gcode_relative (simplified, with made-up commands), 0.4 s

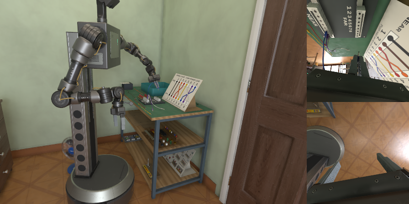R 224 -274 805, 11 -19 -98, 56 -80 22, 110. L 439 380 929, 40 -55 -73, 90 36 22, 5. Base. Camera 459 -1265 1265, -3 96 -28, 100 5 5

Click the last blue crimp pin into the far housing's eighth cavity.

T2 G91 G1 X9.5 Y-9.7 Z-50.7 A-5.3 B8.3 C11.0 S0.1
